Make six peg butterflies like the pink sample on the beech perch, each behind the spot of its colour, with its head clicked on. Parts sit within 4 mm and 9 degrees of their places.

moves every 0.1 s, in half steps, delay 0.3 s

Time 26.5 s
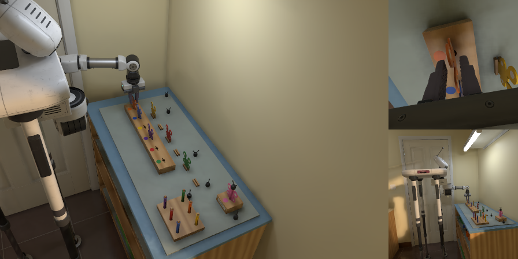C541 R446759590501600500589500545020e360698563

R609506482
R599524484500498500500
R569532489
R540532495
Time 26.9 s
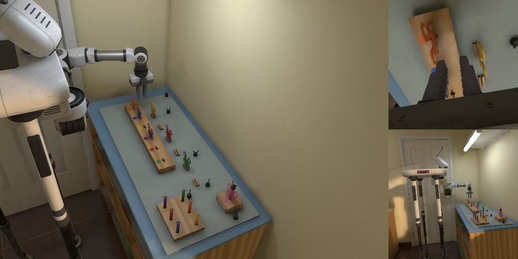C541 R461751588500600500589500545020e374693568

R516522499
hold
R500500500
hold
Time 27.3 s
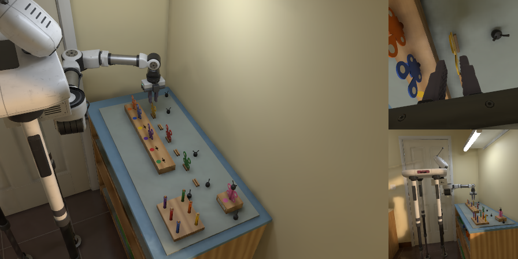C541 R472757586500600499589500546020e383696571

hold
hold
R500512500
R500528500e498520502
R500546500e498528502
